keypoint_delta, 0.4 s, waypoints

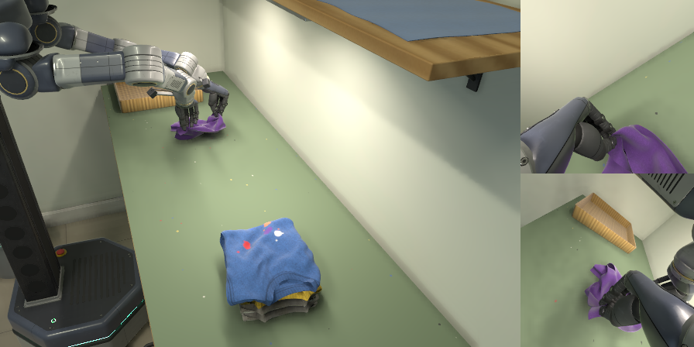R -269 707 1355, 0 100 0, -15 0 99, 0, tips 14 39 125, 21 51 126, 4 50 125, -13 47 122, -28 48 109. L -146 708 1468, 0 100 0, -86 1 -51, 0, tips 15 -32 124, 21 -46 124, 4 -46 125, -13 -47 122, -28 -49 109. Base. Camera 1563, 1 56 83, 100 -1 0

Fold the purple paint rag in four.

R484475502499499500499499499t502518493i499490496m500496498r500501500l500501500 L495473499494500502507500495t501485495i499507497m501504498r500500500l500499500 B500500500
